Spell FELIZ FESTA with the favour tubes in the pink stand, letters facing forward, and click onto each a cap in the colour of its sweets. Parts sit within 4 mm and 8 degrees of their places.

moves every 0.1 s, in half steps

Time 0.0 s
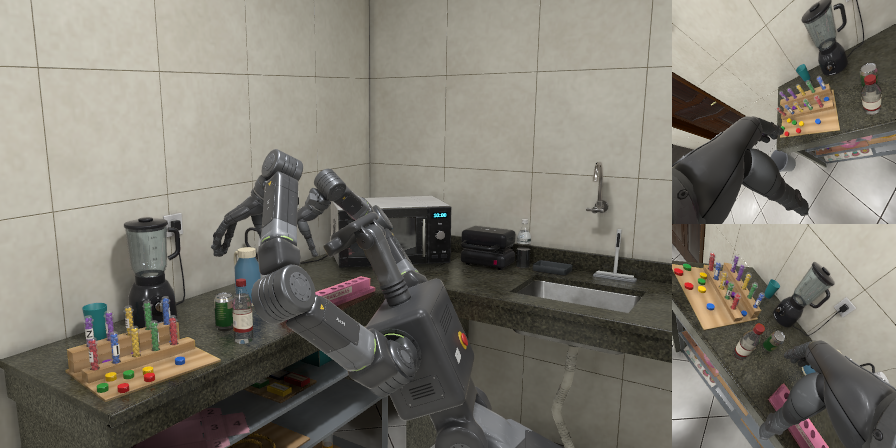C512 R473613685500600500404500529096t515488623i521606624m504606625r487607622l472604602e534603736 L451591600500600500596500471096t515512623i521394624m504394625r487393622l472396602e478598537

R502498499 L502498499
R504494499 L504494499
R506486498e495496498 L506486498e503490501
R507474497501500502500e493488499 L508474499501500502500e504478500
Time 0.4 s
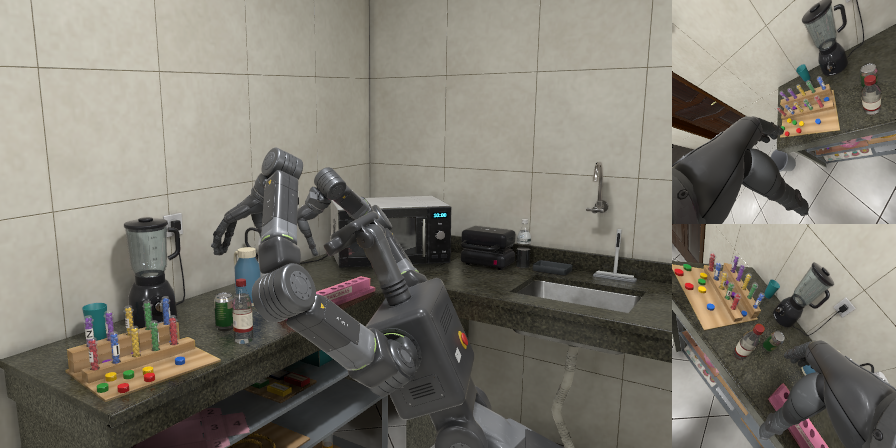C512 R474611685500600500404500529096t515488623i521606624m504606625r487607622l472604602e534603735 L451590600500600500596500471096t515512623i521394624m504394625r487393622l472396602e479597537

R508462499e497476497 L510464498e506468498
R508458499501500502500e501468497 L508458499501500502500e504462499
R504452500e505460496 L506452498e504458500
R502446499e505454491 L504444499e505454507
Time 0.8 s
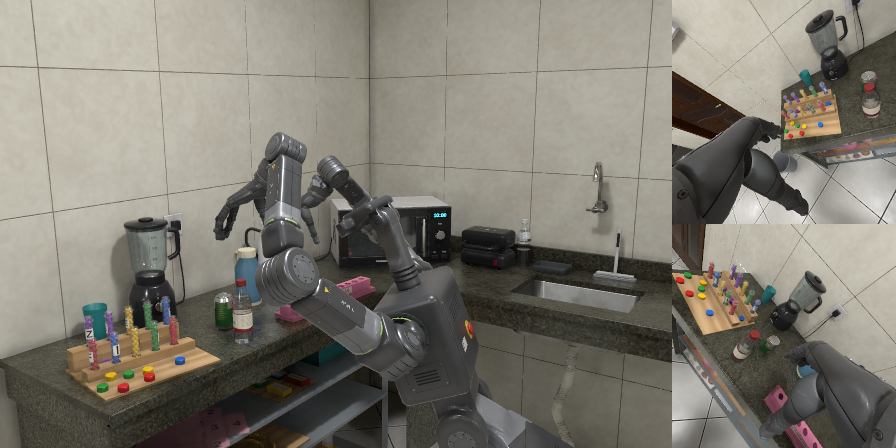C512 R475602684499600500404499529096t515488623i521606624m504606625r487607622l472604602e534596735 L452580600499600501596501471096t515512623i521394624m504394625r487393622l472396602e480589537

R502442499e504454490 L502442499e504454511
R502448499e507456491 L502448499e506456509
R502454499e508458493 L502454499e506460504
R502456499e510458494 L503456501e505460502
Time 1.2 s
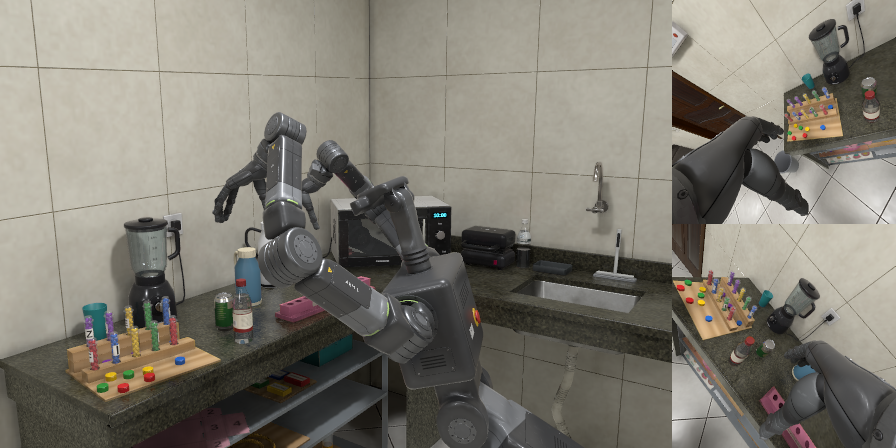C512 R475593684499600500404499529096t515488623i521606624m504606625r487607622l472604602e536587733 L453571599499600501596501471096t515512623i521394624m504394625r487393622l472396602e482580538

R502454499501500502500e510456494 L503454501501500502500e507458501
R502456499e513456495 L502456499e507458501
R502458499e511458496 L502458499e507460501
R500456500e510458494 L500456500e508460503
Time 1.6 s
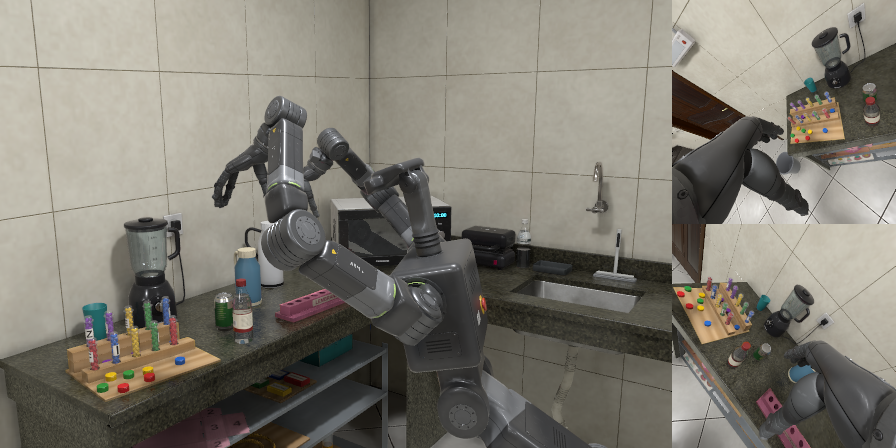C512 R475583684499600501404498529096t515488623i521606624m504606625r487607622l472604602e538578731 L453562600499600501596501471096t515512623i521394624m504394625r487393622l472396602e483571538

R500456500e510458492 L500456500e508460503
R502460499e509460494 L500462500e507462501
R502458499e509458494 L502458499e506460504
R500454500500500500500e510456492 L502454499e507458506
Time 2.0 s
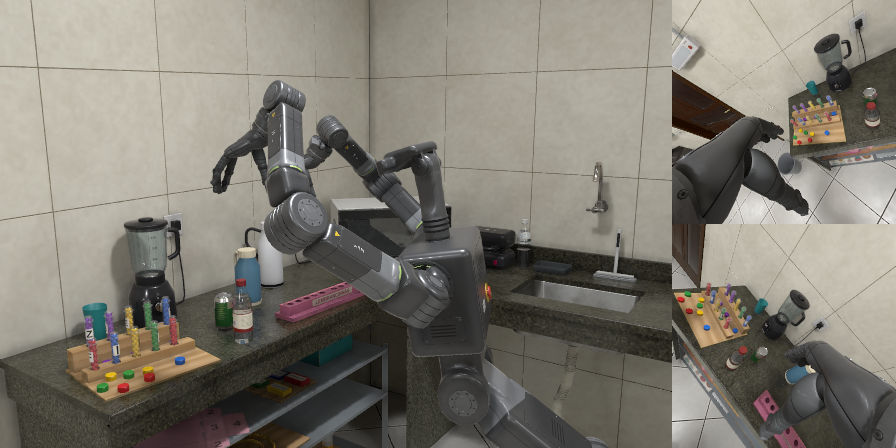C512 R475575684499600500404499529096t515488623i521606624m504606625r487607622l472604602e540569730 L452553600499600501596501471096t515512623i521394624m504394625r487393622l472396602e485563539

R501458502e509458494 L502456499e507460506
R500458500e506460493 L501458502e507460506
R500456500e506458493 L501458502e507460506
R502458499e507460495 L500460500e505462507
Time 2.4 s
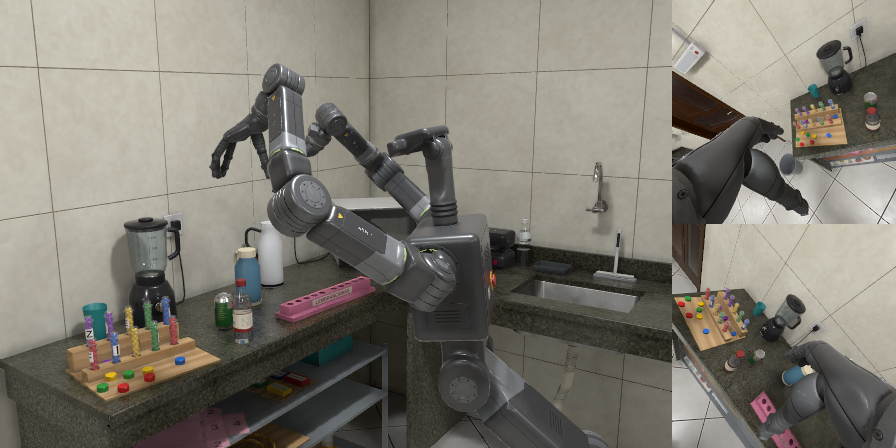C512 R474566684499600500404499529096t515488623i521606624m504606625r487607622l472604602e542561728 L452545600499600501596501471096t515512623i521394624m504394625r487393622l472396602e486555540

R503460501500500500500e507460495 L499462498e504464505
R502460499e507460495 L500458500500500500500e505462507
R500460500e507460495 L502458499e505462507
R500460500e504460494 L502458499e503462507
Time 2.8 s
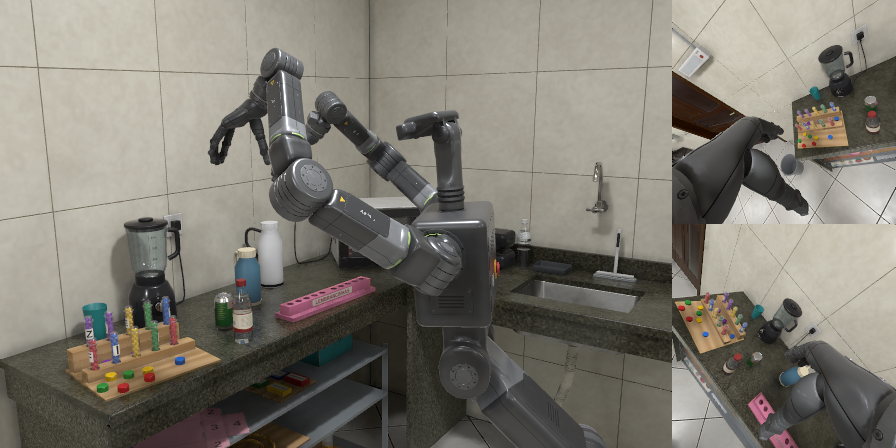C512 R474559684499600500404499529096t515488623i521606624m504606625r487607622l472604602e543553727 L452537600499600501596501471096t515512623i521394624m504394625r487393622l472396602e487548541

R500460500e505462496 L500460500e502464506
R500458500500500500500e504460494 L501460502499500498500e503462507
R500458500e502460495 L500460500e501462508
R502456499e502458495 L500456500e501462508
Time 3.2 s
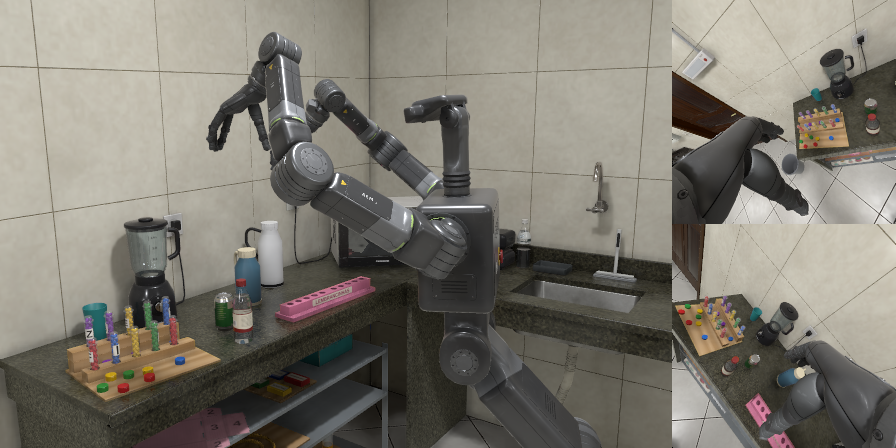C512 R474551685500600500404499529096t515488623i521606624m504606625r487607622l472604602e544545726 L451529600500600500596500471096t515512623i521394624m504394625r487393622l472396602e488540542

R502456499e502458495 L500454500e500460506
R500458500e503460497 L500458500e501462504
R500466500e502464499 L500468500e501466497
R500476500499500498500e501472502 L500476500e499474498
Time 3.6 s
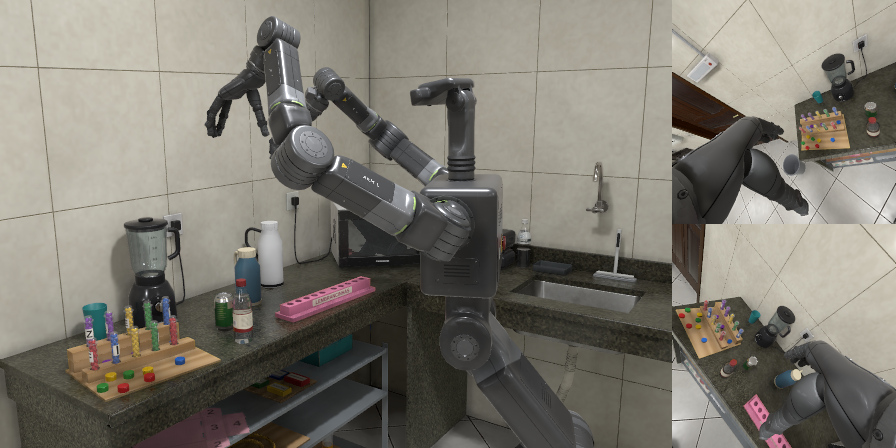C512 R473543685500600500404500529096t515488623i521606624m504606625r487607622l472604602e544537726 L451522600500600500596500471096t515512623i521394624m504394625r487393622l472396602e488533543

R502484499 L502484499e499482498
L502492499
hold
hold
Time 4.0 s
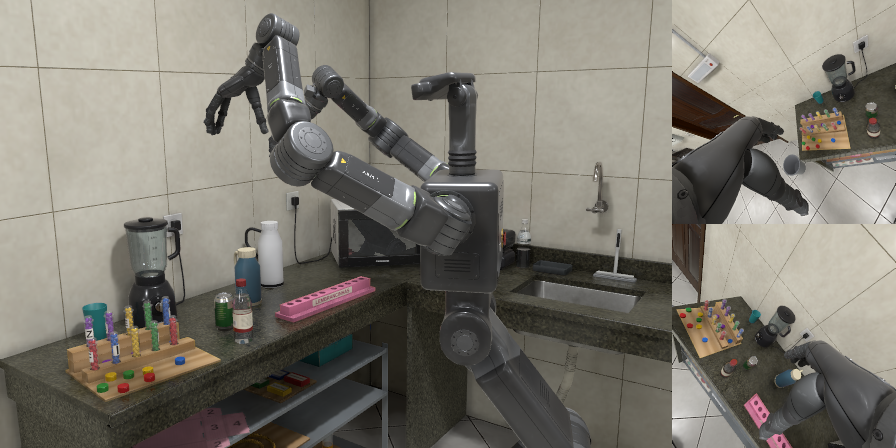C512 R473543685501600500404501529096t515488623i521606624m504606625r487607622l472604602e544535726 L450521600500600500596500471096t515512623i521394624m504394625r487393622l472396602e488531542

hold
L504496500
hold
B501500497
B504500489
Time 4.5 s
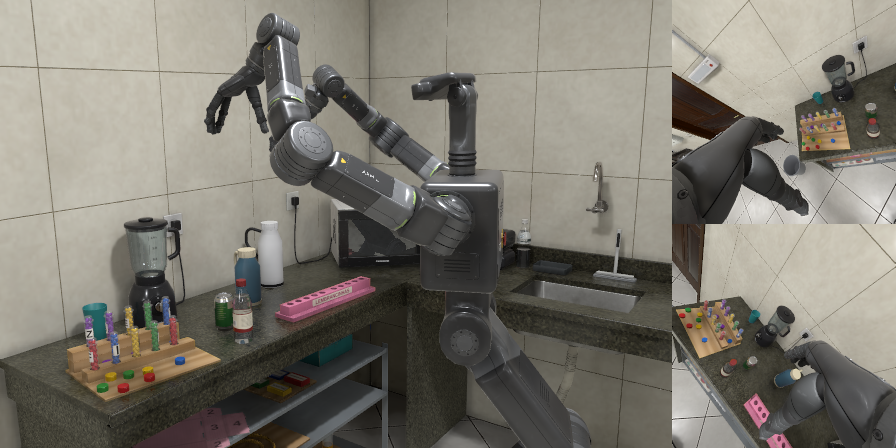C512 R474542685500600500405500530096t515488623i521606624m504606625r487607622l472604602e545534726 L450521601500600500595500470096t515512623i521394624m504394625r487393622l472396602e488531543

B507499479
B511499468
B514499458
B518498449
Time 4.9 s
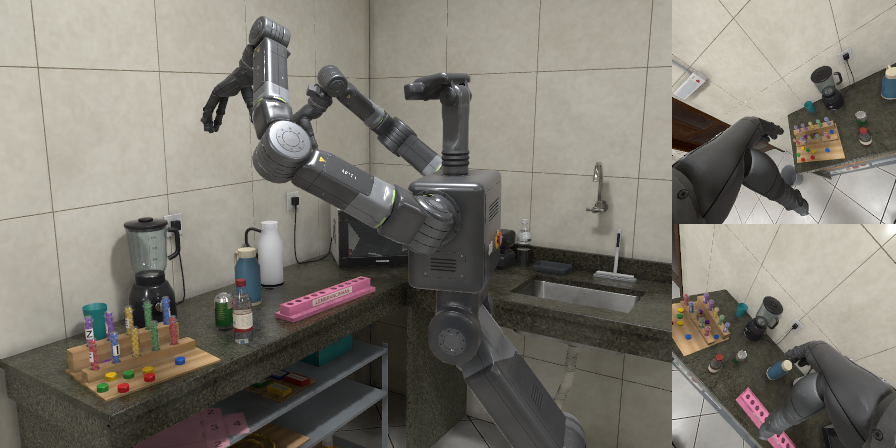C512 R477542698500600500408500540096t515488623i521606624m504606625r487607622l472604602e551534730 L445521617500600500592500460096t515512623i521394624m504394625r487393622l472396602e477531553

B520498442
B522497435
B524497430
B526497426
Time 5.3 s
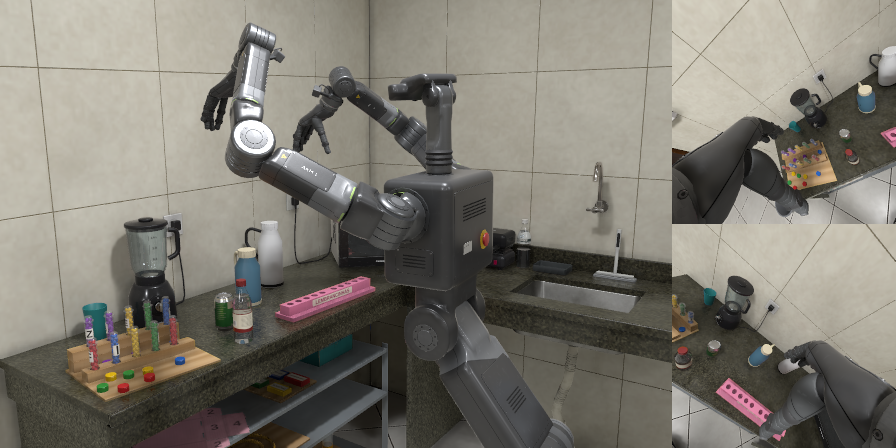C512 R487542721500600500418500558096t515488623i521606624m504606625r487607622l472604602e565534737 L439521648500600500582500442096t515512623i521394624m504394625r487393622l472396602e459531578

B526497422
R503498501 B526496421
B526496423
B526497425
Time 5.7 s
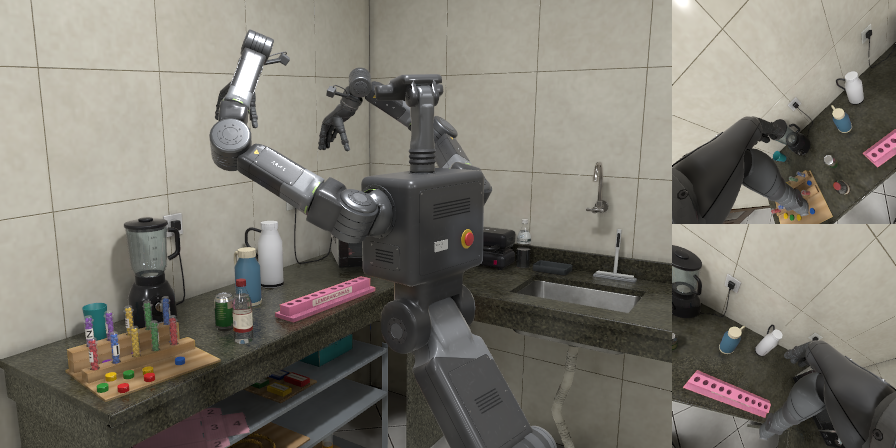C512 R505542745500600500435500576096t515488623i521606624m504606625r487607622l472604602e585535742 L441521686500600500565500424096t515512623i521394624m504394625r487393622l472396602e444531613

B525497428
B523497434
B521497439
B518498446
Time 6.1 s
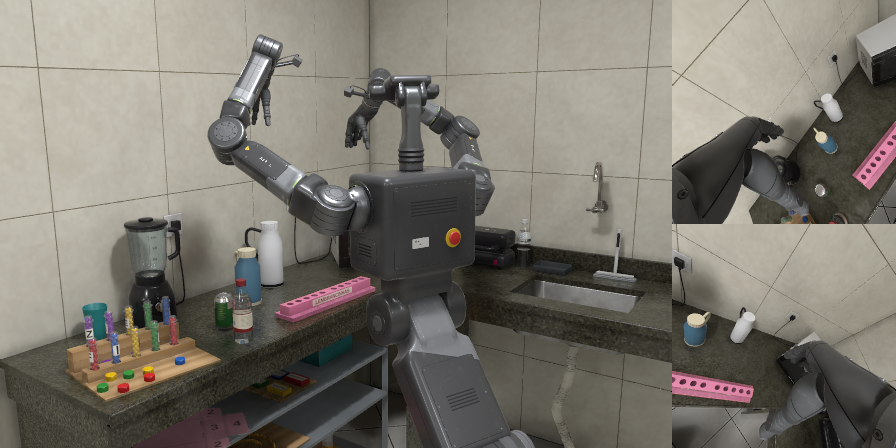C512 R524542762500600500451500587096t515488623i521606624m504606625r487607622l472604602e602534742 L449521716500600500549500413096t515512623i521394624m504394625r487393622l472396602e437531645

B515499456
L502496495500500500500 B512499465
B508499474
B504500485
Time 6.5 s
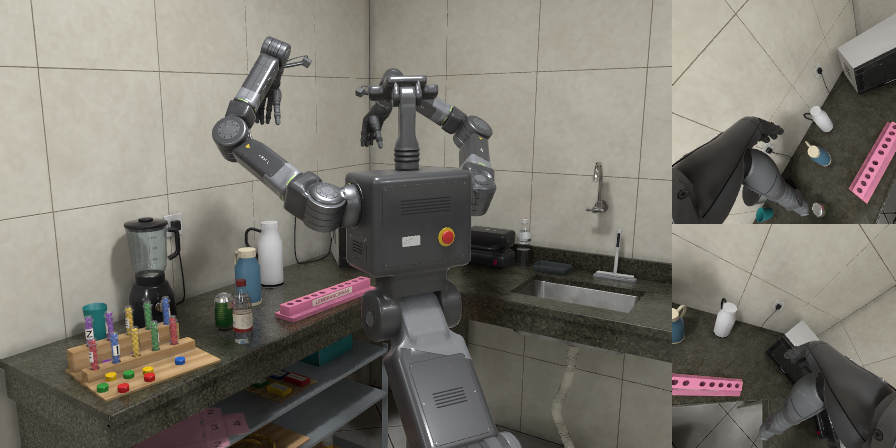C512 R534542768500600500459500591096t515488623i521606624m504606625r487607622l472604602e612534741 L455521729500600500541500409096t515512623i521394624m504394625r487393622l472396602e437530663

hold
hold
hold
hold
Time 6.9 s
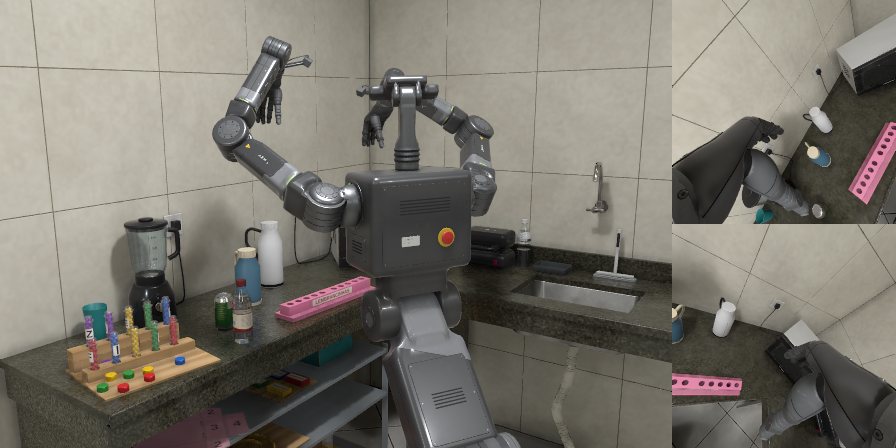C512 R535542768500600500460500592096t515488623i521606624m504606625r487607622l472604602e612534741 L456520730500600500540500408096t515512623i521394624m504394625r487393622l472396602e437530664

hold
hold
hold
hold
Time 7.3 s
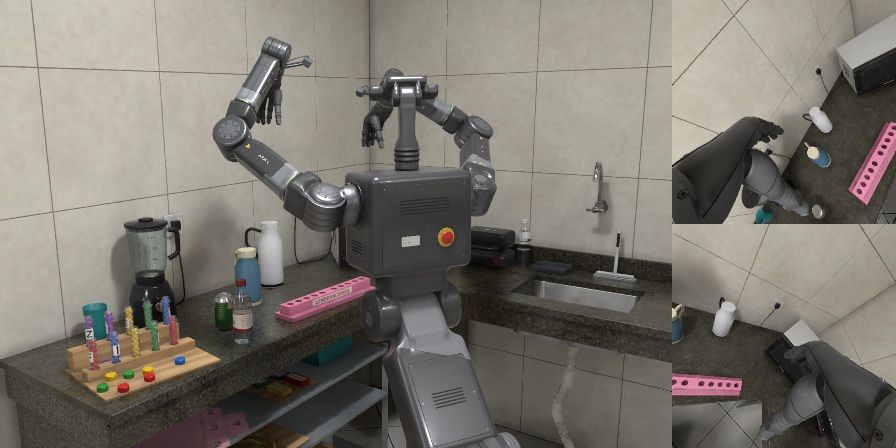C512 R535542768500600500460501592096t515488623i521606624m504606625r487607622l472604602e612535741 L456521731500600500540500408096t515512623i521394624m504394625r487393622l472396602e437530664

hold
R501498497 L501498497
Li501500500r500513502l500503502
Li502500500m501500500r501546492l502524507
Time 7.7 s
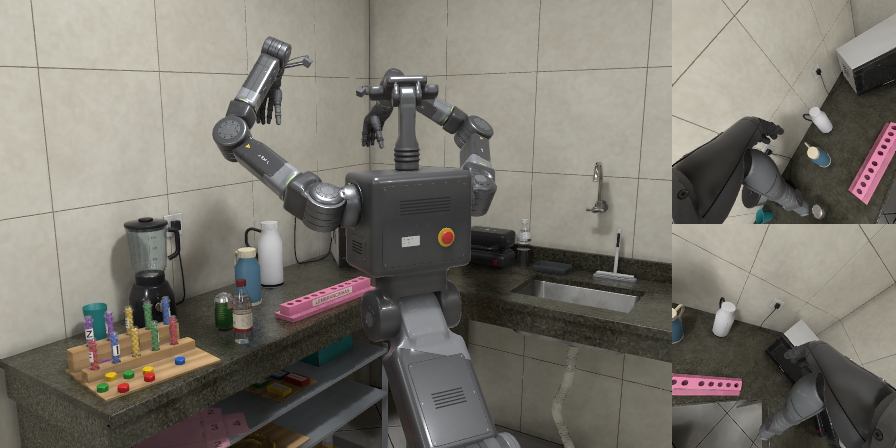C512 R535542768500600500460500592096t515488623i521606624m504606625r487607622l472604602e612535741 L456521730500600500540500408096t515512623i522395624m504394625r488402623l472398604e437531664

Li502500500m502500500r502561468l506556494
Lr502549450l507560465
Lr502521458l504537454
Lr501504479l501508467
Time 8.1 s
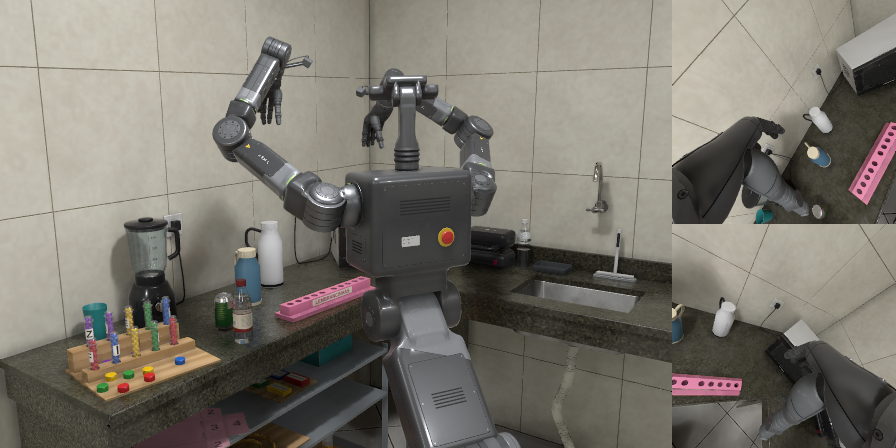C512 R535542768500600500460500592096t515488623i521606624m504606625r487607622l472604602e612535741 L456521730500600500540500408096t515512623i523394624m506394625r490461573l478462568e437531665

Ll500499486
Lt500499500i500503501m500501500r500499495l501499494
R504498499 L492498490t500494501i500510501m500507500
R507498497 L478498478500498500500t500489501i500514501m500512500e484494472
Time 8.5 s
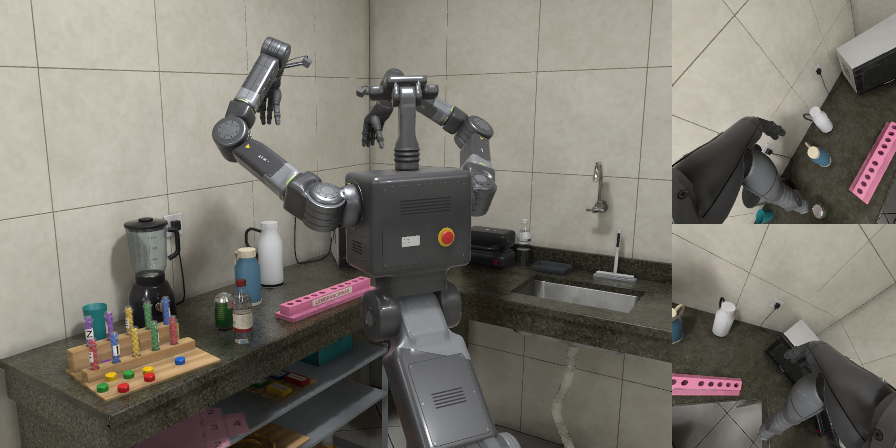C512 R535542768500600500460500592096t515488623i521606624m504606625r487607622l472604602e612535741 L455521730500600500540500408093t515508624i523402626m506398625r490460567l479461559e436531664

R511498496 L457498461t500485501i501512500m500512500e472490442
R513496495 L435498444500496500500t500487500i501511500m500512500e465488419
R517496495 L416500430500494500500t500488500i500511500m500512500e462492401
R520496496 L403500420500494500500t500487500i500511500m500512500e464492389
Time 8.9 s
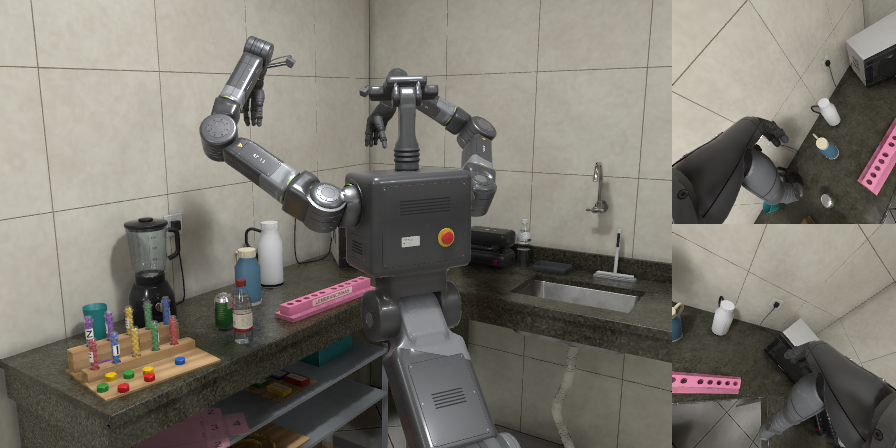C512 R538542768500600500460500592096t515488623i521606624m504606625r487607622l472604602e614535740 L441521719500600500543500410061t515492624i524417626m506414625r490460567l479461559e430529649

R522498496 L399502415500494500500t500487500i500510500m500512500e468502392
R523500497 L400506413500494500500i500505500m500505500e471518411
R525500498 L403510414500492500500t500498500i500504500m500505500e473532427
R528500500 L402510412500492500500t500502500i500501500m500501500e476538434
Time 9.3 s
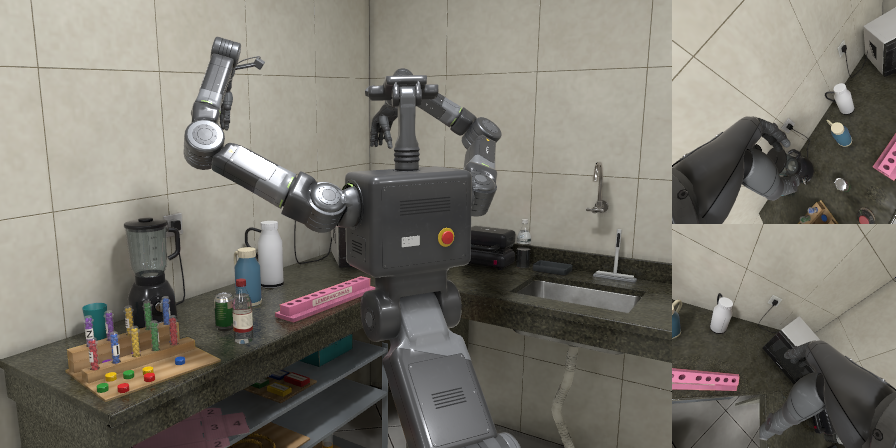C512 R542542767500600500460500592096t515488623i521606624m504606625r487607622l472604602e618536740 L420523701500600500547500412043t515482624i524425626m506423625r490460567l479461559e424532630

R529498497 L406510411500494500500t500496499i500505499m500504499r500500498e480538439
R531498496e527498491 L409512407500494500500t500498500i500501500m501502500r500500499e482538440
R531496496e530496488 L414518405499492503500t500494499i500503499m500503499r500500499
R533498497e531494485 L417522402499492503500t500501500i500498500m500500501
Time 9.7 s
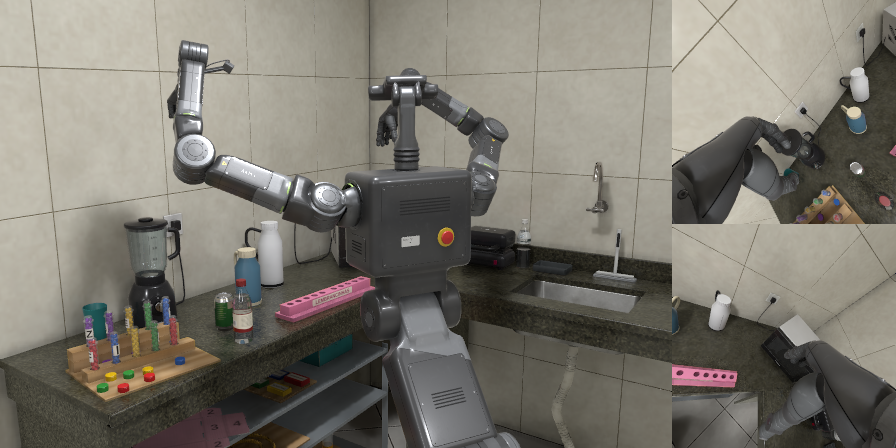C512 R548542767500600500460500592096t515488623i521606624m504606625r487607622l472604602e624536738 L401526683500600500551500414036t515479624i524428625m506426625r490460566l479461559e420539618

R533500497e530500488 L419526401500492500500r500500501
R533498497 L424528401500494500500
R534498499 L427534400500494500500
R534498499 L431540398498492501500
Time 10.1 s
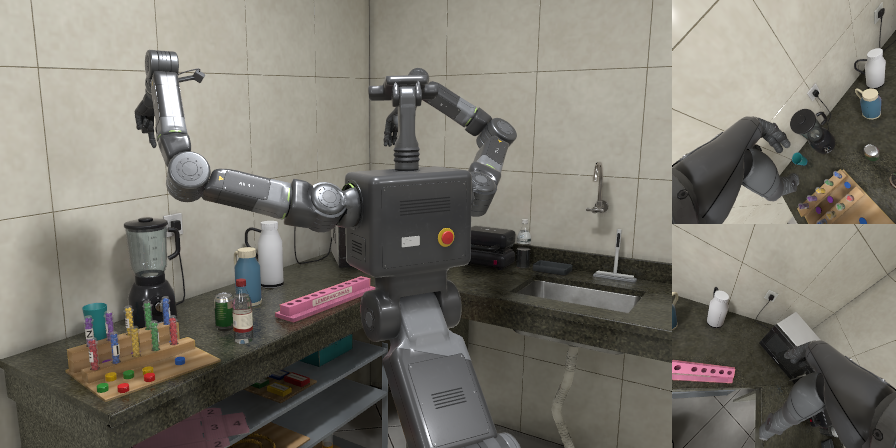C512 R554542767500600500460500592096t515488623i521606624m504606625r487607622l472604602e629537736 L386533663501600501555500417040t515481624i524426625m506425626r490460566l479461559e418548608

R534498499 L437544396498492501500
R536498498 L443548396499492503500
R536500498 L448554396501494502500
R536500498 L452560396500494500500
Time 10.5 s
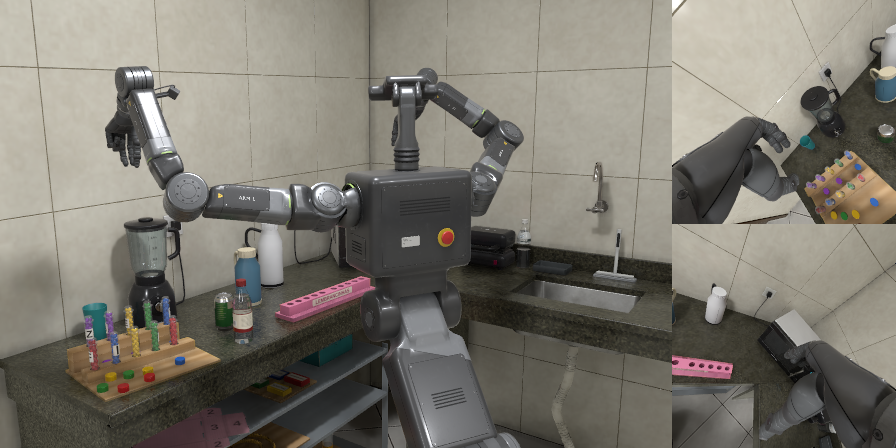C512 R561542766500600500460500592096t515488623i521606624m504606625r487607622l472604602e634539735 L374544641500600501559501419040t515481624i524426625m506425626r490460566l479461559e419559598

R534500499 L456568401498494501500
R534498499 L459576404498494501500
R534498499 L464582409498494501500
R534500499 L467588412500494500500
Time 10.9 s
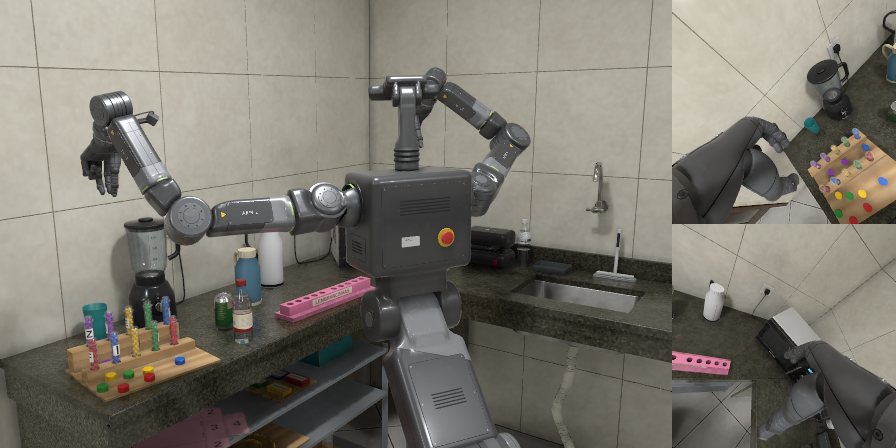C512 R567542765500600500460500592096t515488623i521606624m504606625r487607622l472604602e639541733 L365560622500600500562500422040t515481624i524426625m506425626r490460566l479461559e421571590

R532500500 L472594419500494500500
R532500500 L476600424
R531500503 L479606431498496501500
R531500503 L480610439498496501500
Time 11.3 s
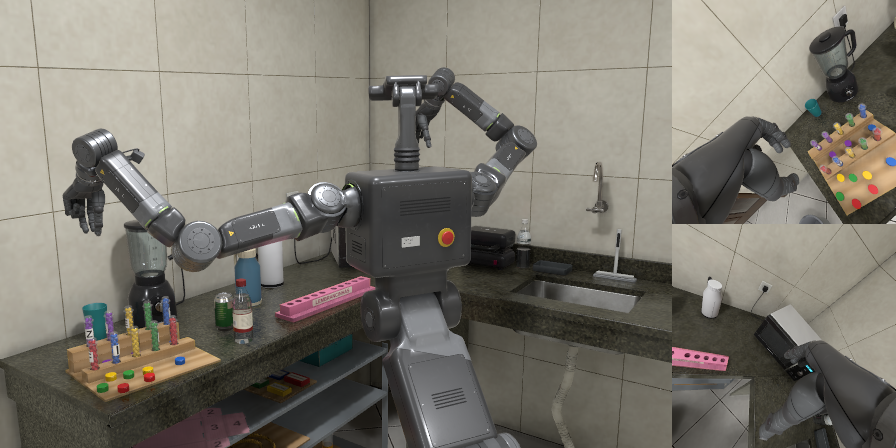C512 R573542765500600500460500592096t515488623i521606624m504606625r487607622l472604602e643543731 L360581606500600500565500424040t515481624i524426625m506425626r490460566l479461559e427583581

R529500501 L484614448498496501500e537560468
R527500502 L486618454e538562476
R527500502 L489622461501498502500e537562481
R525500503 L490622470500498500500e536554483
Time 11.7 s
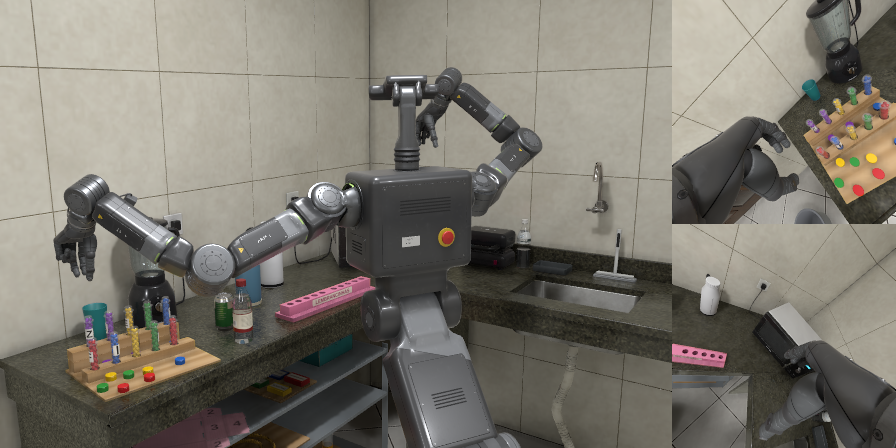C512 R578542765500600500460500592096t515488623i521606624m504606625r487607622l472604602e646544729 L357602598500600500566500425040t515481624i524426625m506425626r490460566l479461559e435595575

R524500501 L492626475500498500500e536554488
R522500502 L494626481e533552496
R520500503 L497620488501498502500e530552501
R519500503 L498610494
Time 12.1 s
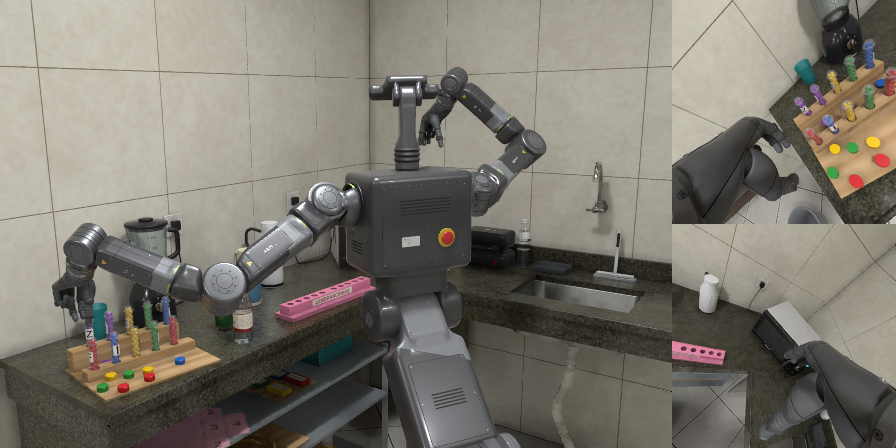C512 R583542764500600500460500592096t515488623i521606624m504606625r487607622l472604602e649546727 L356631593500600500567500426040t515481624i524426625m506425626r490460566l479461559e441606574

R514502503 L499584498
R512500504 L500558500
L501532502
L501512502
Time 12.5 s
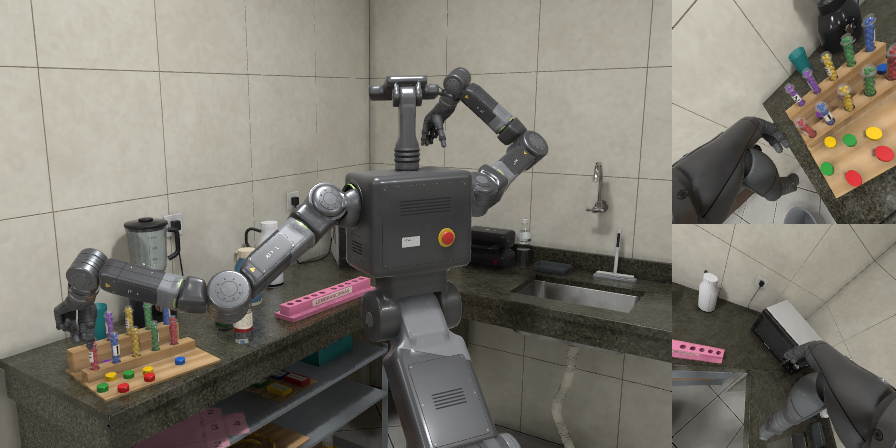C512 R585542764500600500460500592096t515488623i521606624m504606625r487607622l472604602e650546727 L355642593500600500567500426040t515481624i524426625m506425626r490460566l479461559e444611574

hold
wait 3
R502500506 L501496504
L502494506
hold
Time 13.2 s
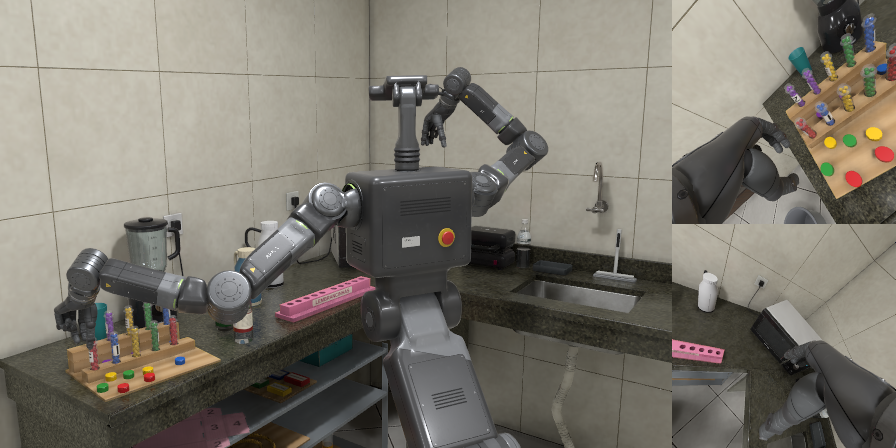C512 R585542764500600500460500592096t515488623i521606624m504606625r487607622l472604602e650546727 L356642593500600500567501426040t515481624i524426625m506425626r490460566l479461559e444611574

R502502506
hold
hold
L504486509499500498500
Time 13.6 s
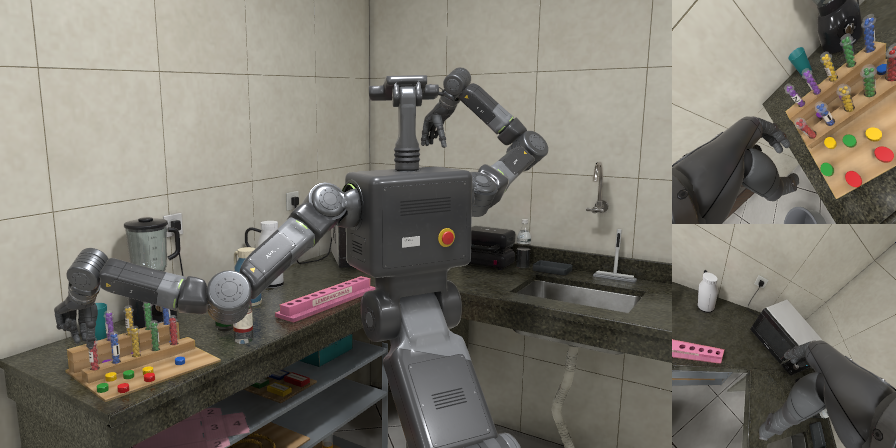C512 R585542765500600500460500592096t515488623i521606624m504606625r487607622l472604602e650546727 L356642593500600500567500426040t515481624i524426625m506425626r490460566l479461559e444611574

L504476520
L507472545500502500500
L513476570500504500500
R501500504 L517484590500506500500e500516515
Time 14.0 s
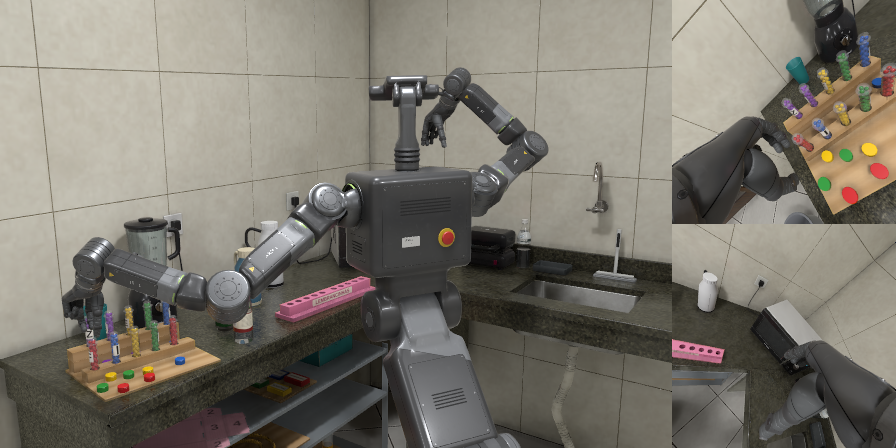C512 R585542765500600500460500592096t515488623i521606624m504606625r487607622l472604602e650546727 L358637603500600500566500425040t515481624i524426625m506425626r490460566l479461559e444611575

L518494598e497508510
L518506594500504500500e500500500
L516514584500504500500
L512520558500504500500
